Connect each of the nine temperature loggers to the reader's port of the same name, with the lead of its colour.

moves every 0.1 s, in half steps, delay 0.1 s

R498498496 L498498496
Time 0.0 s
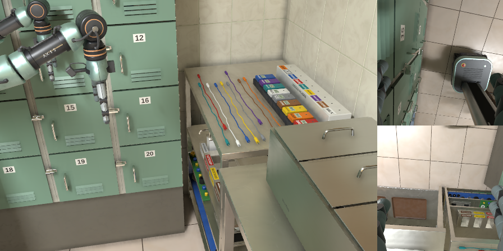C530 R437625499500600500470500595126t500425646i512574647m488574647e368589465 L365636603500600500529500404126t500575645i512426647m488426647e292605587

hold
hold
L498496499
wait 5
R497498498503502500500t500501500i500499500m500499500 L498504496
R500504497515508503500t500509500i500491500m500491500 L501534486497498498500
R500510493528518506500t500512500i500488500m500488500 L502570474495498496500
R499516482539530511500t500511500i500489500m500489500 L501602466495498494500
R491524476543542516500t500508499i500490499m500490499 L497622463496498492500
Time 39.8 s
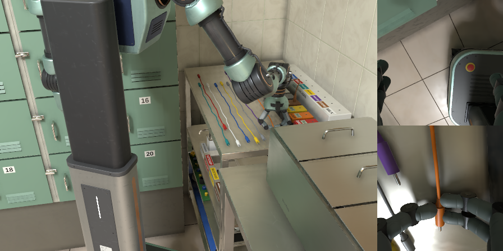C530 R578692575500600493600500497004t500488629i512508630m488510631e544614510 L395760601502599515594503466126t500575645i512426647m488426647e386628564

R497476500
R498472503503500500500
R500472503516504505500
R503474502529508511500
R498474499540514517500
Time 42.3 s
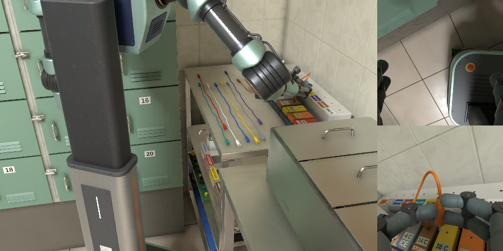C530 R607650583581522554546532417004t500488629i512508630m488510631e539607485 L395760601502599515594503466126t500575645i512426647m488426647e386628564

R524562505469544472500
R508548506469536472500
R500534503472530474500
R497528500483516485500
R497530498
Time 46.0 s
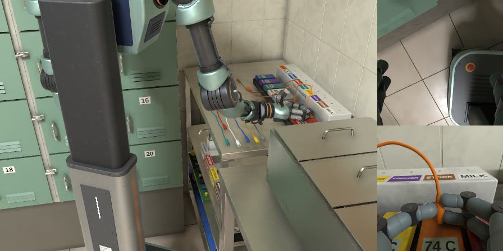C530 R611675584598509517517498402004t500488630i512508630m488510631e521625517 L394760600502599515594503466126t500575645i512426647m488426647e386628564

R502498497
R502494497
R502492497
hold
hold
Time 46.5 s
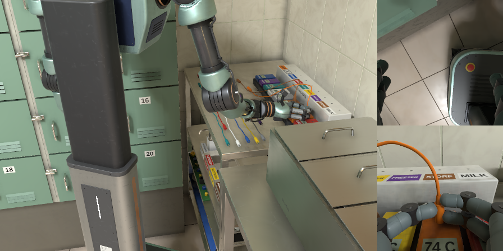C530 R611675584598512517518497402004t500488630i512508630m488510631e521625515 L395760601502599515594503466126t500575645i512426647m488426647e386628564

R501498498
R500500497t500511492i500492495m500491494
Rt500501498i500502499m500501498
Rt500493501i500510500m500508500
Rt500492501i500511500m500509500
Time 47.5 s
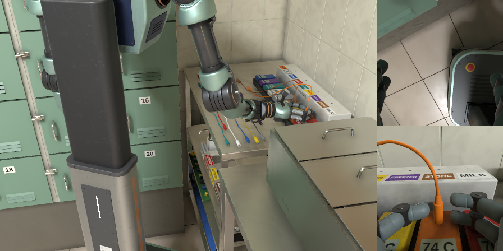C530 R611675583598512517518497402022t500480630i512519631m488519631e521625515 L395760601502599515594503466126t500575645i512426647m488426647e386628564

R475486494
R466476492
R463466490499498502500
R476470489492488511500
R490478490485474524500
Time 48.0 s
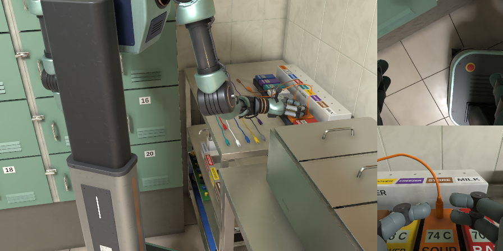C530 R604670582597514519519496402021t500480630i512519630m488519631e518625509 L395760601502599515594503466126t500575645i512426647m488426647e386628564

R493478490480462527500
R486474492475452527500
R481470499470442517500
R481468506467434508500
R488482513466428499500
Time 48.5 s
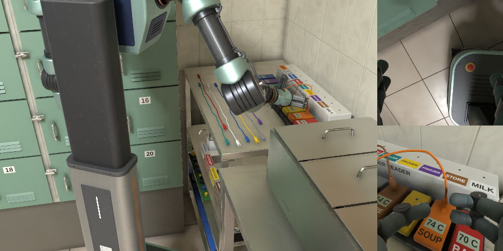C530 R600663582576541550560482422021t500480630i512519630m488519631e534610484 L395760601502599515594503466126t500575645i512426647m488426647e386628564

R496498522463422493500
R504508518467426491500
R509512512472432491500
R511508506476432489500
R515496503479424485500
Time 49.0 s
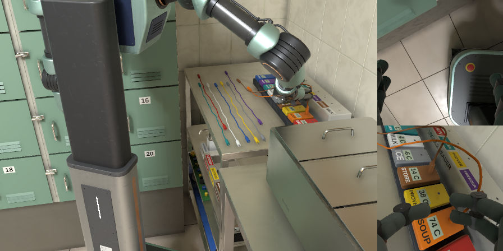C530 R599665586535557574591461486021t500480630i512519630m488519631e558585482 L395760601502599515594503466126t500575645i512426647m488426647e386628564

R514486501478418479500
R512472497479414475500
R511464496481412469500
R509462494485414464500
R505466494484418461500
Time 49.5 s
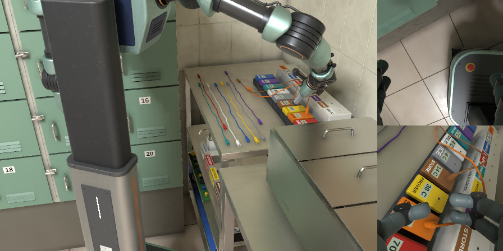C530 R603660586491569572560446559021t500480630i512519630m488519631e568574491 L395760601502599515594503466126t500575645i512426647m488426647e386628564

R506470492483420455500
R507478490483420453500
R509486492481422451500
R510494493478422452500
R509498494477424451500
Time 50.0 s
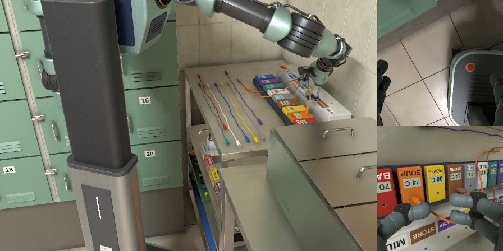C530 R606654584479586546477450584021t500480630i512519630m488519631e571576498 L395760601502599515594503466126t500575645i512426647m488426647e386628564

R507500498475426449500
R506500502472426450500
R508500506468426452500
R508498509467430453500
R506496509466438455500
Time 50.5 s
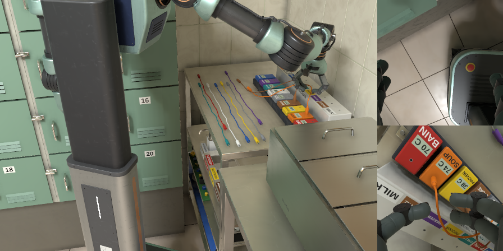C530 R609655584501599513413494549021t500480630i512519630m488519631e568588507 L395760601502599515594503466126t500575645i512426647m488426647e386628564

R502494504467448461500
R499494502475464474500
R500496500487484488500
hold
hold
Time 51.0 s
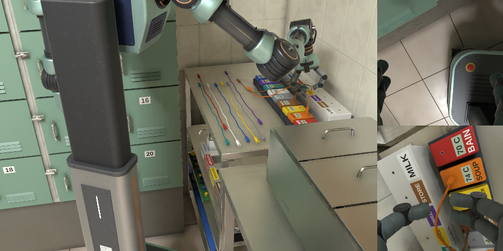C530 R610655585524597496404524515021t500480630i512519630m488519631e562599515 L395760601502599515594503466126t500575645i512426647m488426647e386628564

hold
B502499506
B506498517
B512497529
R498498503 B517496541
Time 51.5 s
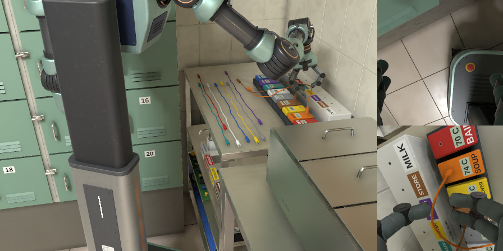C530 R609655591524597497404524512021t500480630i512519630m488519631e563599519 L393760600501599516595503469126t500575645i512426647m488426647e386628564

B521495552
B524495561
B527494568
B528494571
R497496498 B529494574
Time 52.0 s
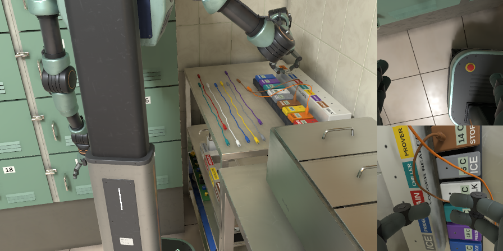C530 R598655639524597502403524490021t500480630i512519630m488519631e568599555 L385760600498599515600503491126t500575645i512426647m488426647e385628563

B529494575
B529494574
B527494569
B524495562
B520495552
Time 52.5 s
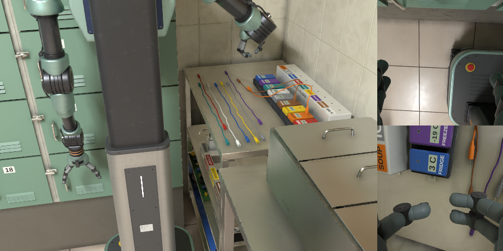C530 R569655692523597508410524465021t500480630i512519630m488519631e562599604 L374760597494599514598503518126t500575645i512426647m488426647e385628561

B517496544
B512497531
B507498518
hold
hold
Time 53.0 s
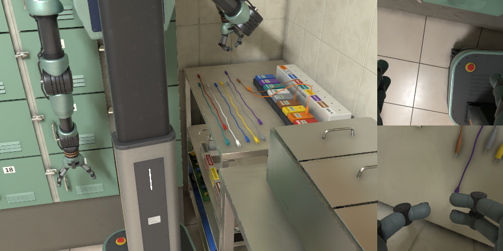C530 R551655713522597511415524454021t500480630i512519630m488519631e555599628 L370760595492599513595503530126t500575645i512426647m488426647e385628560

R492510511500512510500 B500500500
R483526530500524520500
R473540547499530524500
R469546552501530526500
R474538543501528523500
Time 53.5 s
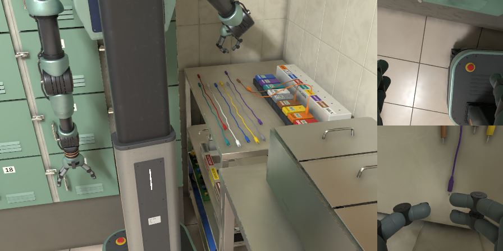C530 R547662720509599508405511469021t500480630i512519630m488519631e547602635 L370760594492599513595503530126t500575645i512426647m488426647e385628560

R484524525500524517500
R493510510500514510500
hold
hold
hold
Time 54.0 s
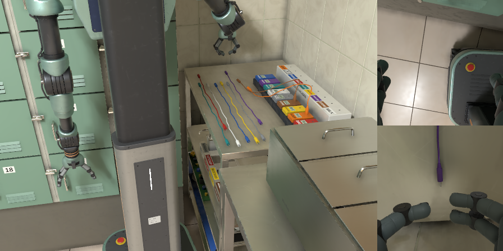C530 R544667726498600507401499484021t500480630i512519630m488519631e540602643 L370760594492599513595503530126t500575645i512426647m488426647e385628560

hold
hold
R497496498
hold
hold
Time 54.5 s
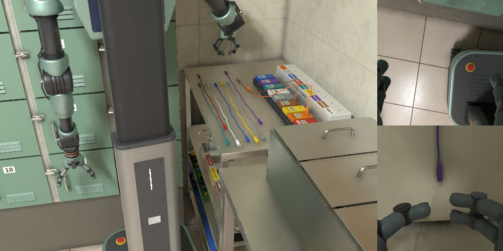C530 R544667726499600507401500483021t500480630i512519630m488519631e540602643 L370760595492599513595503530126t500575645i512426647m488426647e385628560

hold
R500524490
R502550484
R501560481501498498500
R503556482
R501558481
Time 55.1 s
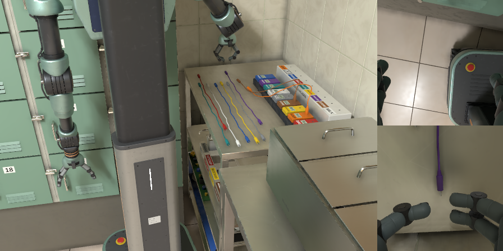C530 R544676724499600507401500483021t500480630i512519630m488519631e538604641 L370760595492599513595503530126t500575645i512426647m488426647e385628560

R501556481
R501542488
R499532494
R498520499
R498512499
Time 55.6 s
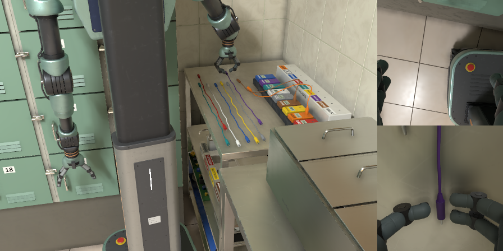C530 R545690721499600507402500482021t500480630i512519630m488519631e534606641 L370760595492599513595503530126t500575645i512426647m488426647e385628560

hold
hold
Rt500504500i500496500m500496500
R500498497t500505500i500495500m500495500
Rm500495500
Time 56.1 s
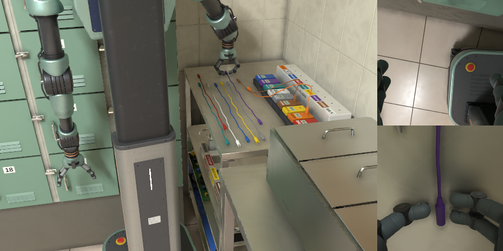C530 R545691721499600507402500482020t500481630i512518630m488518631e533606642 L370760595492599513595503530126t500575645i512426647m488426647e385628560

Rt500504500i500495500m500495500
Rt500503500i500495500m500495500
Rt500503500i500495500m500495500
Rt500504500i500495500m500495500
Rt500499499i500495500m500500499
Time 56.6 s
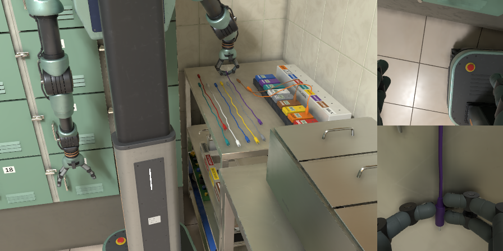C530 R545692721499600507402500483007t500487630i512511631m488511631e533606642 L370760595492599513595503530126t500575645i512426647m488426647e385628560

Rt500501498i500499499m500498498
Rt500506496i500496497m500494497
Rt500510495i500494496m500492496
Rt500510495i500493496m500492496
Rm500492496
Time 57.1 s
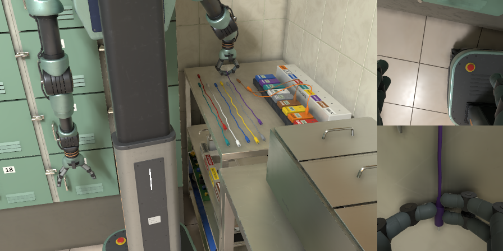C530 R545692721499600507402500483005t500488629i512509630m488510630e533606642 L370760595492599513595503530126t500575645i512426647m488426647e385628560

hold
hold
R500498497
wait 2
R500492497
R500484497
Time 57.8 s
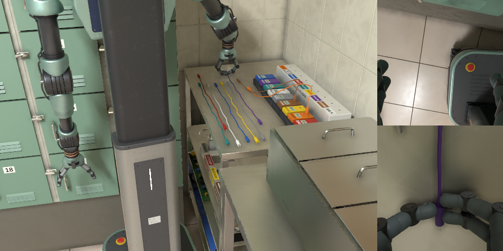C530 R545692721499600507402500482004t500488629i512508630m488510631e533606642 L370760595492599513595503530126t500575645i512426647m488426647e385628560

R499474494
R500468490500496497500
R501456481497478488500
R503440472495458476500
R504416461492448467500
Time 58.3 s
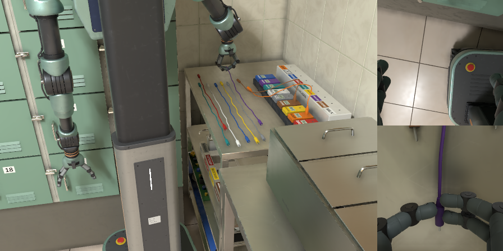C530 R545683718505600506405507471004t500488629i512508630m488510631e537607638 L370760595492599513595503530126t500575645i512426647m488426647e385628560

R504398454489446464500
R511388448486448462500
R522392447483454463500
R543404442481460459500
R564424438476464455500
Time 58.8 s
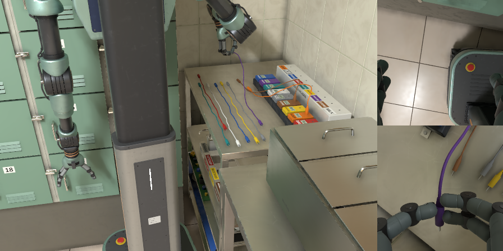C530 R552654704540592504439530427004t500488629i512508630m488510631e551604625 L370760594492599513595503530126t500575645i512426647m488426647e385628560

R583444435472468450500
R594464433471472449500
R598482431468476449500
R597496430468480449500
R595510426468484449500
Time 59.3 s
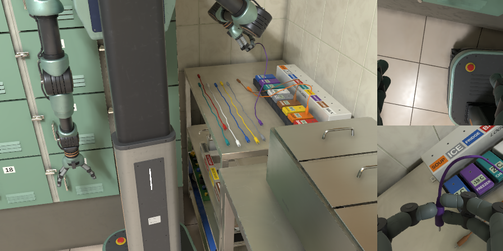C530 R575645688574567498472528408004t500488629i512508630m488510631e561597617 L370760595492599513595503530126t500575645i512426647m488426647e385628560

R587522425471486449500
R571536433476486452500
R556546444479482457500
R536554462481476461500
R519556477485472467500
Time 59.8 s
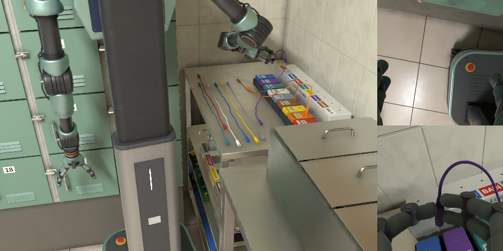C530 R596653671596529500496512401004t500488629i512508630m488510631e559603603 L370760595492599513595503530126t500575645i512426647m488426647e385628560

R505548486487472470500
R500540490487474473500
R498536496492484484500
R498530499
R498518499
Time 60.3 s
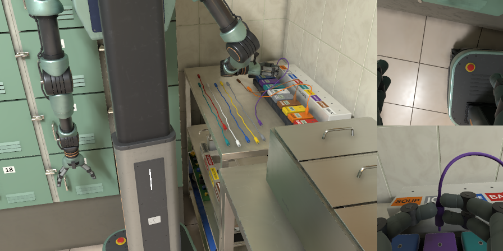C530 R598665669598508517517500401004t500488629i512508630m488510631e547614594 L370760594492599513595503530126t500575645i512426647m488426647e385628560

hold
hold
hold
hold
hold
R494506501497500500500
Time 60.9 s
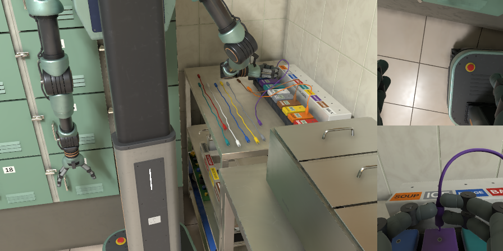C530 R597667669598508517517500401004t500488629i512508630m488510631e545615595 L370760594492599513595503530126t500575645i512426647m488426647e385628560

R490516500493500500500
R494516501
R502510501
R504508501
R501508498
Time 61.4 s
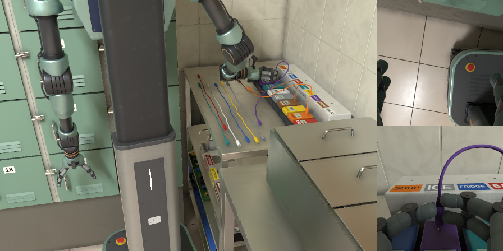C530 R597670669598509517517497402004t500488629i512508630m488510631e542617597 L370760595492599513595503530126t500575645i512426647m488426647e385628560

R500510497
R498512499
R498512499
R498510499499500502500
R500504497
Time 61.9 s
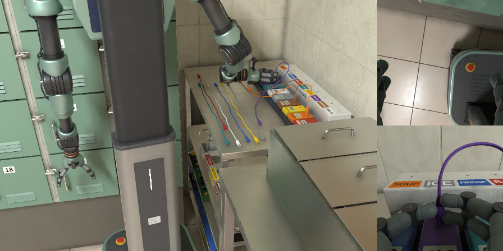C530 R597672670598508517517497402004t500488629i512508630m488510631e541618598 L370760594492599513595503530126t500575645i512426647m488426647e385628560

R500504497
hold
hold
R497514498t500511494i500492496m500490495
R495524496t500515490i500488493m500486492
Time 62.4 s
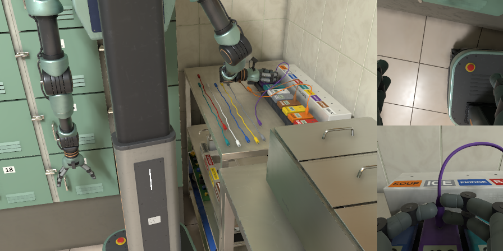C530 R597672669598508517517497402004t500488629i512508630m488510631e541618598 L370760594492599513595503530126t500575645i512426647m488426647e385628560

R494532495t500516489
R495534496i500487492m500485491
R495528496
R497524498
R500512497
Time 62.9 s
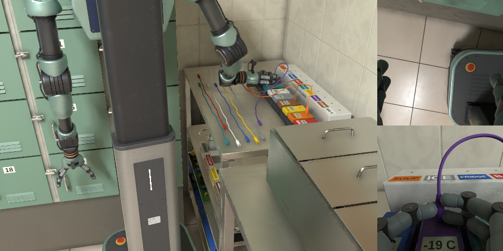C530 R596675669598507517517497402004t500488630i512509631m488510631e538619600 L370760594493599514595503530126t500575645i512426647m488426647e385628560

R502500497
R504496498
R504494498
R501494498
hold
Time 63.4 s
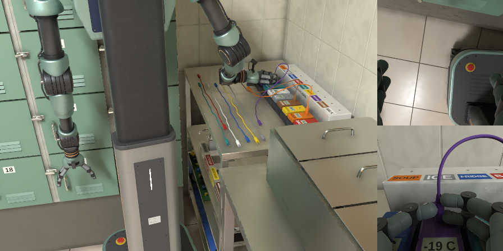C530 R596675669598509517517497402004t500488630i512508631m488510631e540618598 L370760595492599513595503530126t500575645i512426647m488426647e385628560

R501494498
hold
Rt500513491i500490494m500488493
R501498498t500504497i500496498m500496498
R500500497t500499500i500501500m500501500
Rt500498500i500502500m500502500
R501500498t500497500i500504500m500504500
Rt500496500i500505500m500505500
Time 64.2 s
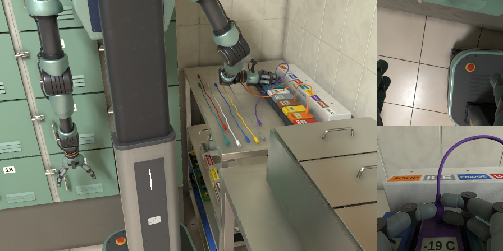C530 R596674669598509517517497402006t500487630i512509631m488511631e539618598 L370760594492599513595503530126t500575645i512426647m488426647e385628560

Rt500492500i500508500m500508500
Ri500507500
Rt500497499m500504499
hold
R494494498
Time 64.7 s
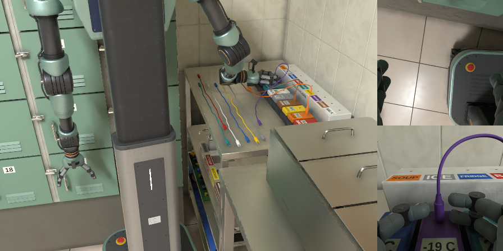C530 R597675669598509517517497402022t500479630i512518631m488519631e539618599 L370760595492599513595503530126t500575645i512426647m488426647e385628560

R484490495t500501500
R473484493
R464472491
R463462493511506508500
R469458495531518528500
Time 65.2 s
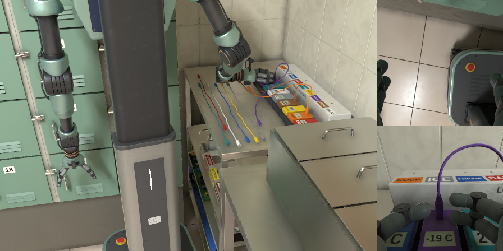C530 R591671668598509517517497402021t500480629i512518631m488519630e540618595 L370760595492599513595503530126t500575645i512426647m488426647e385628560

R471456496550530544500
R461456496558538550500
R444460496562542554500
R429466495565546553500
R424478491564552548500
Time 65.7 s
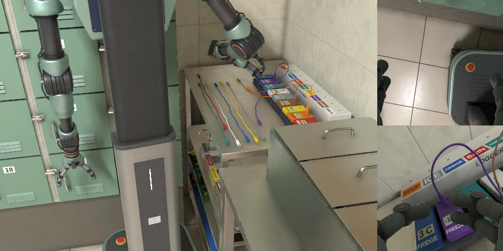C530 R580661667590543502483540410021t500480629i512519631m488519630e553609595 L370760595492599513595503530126t500575645i512426647m488426647e385628560

R425490487564558542500
R428500487561566538500
R432510485558574533500
R438516486554578528500
R441520486549580524500
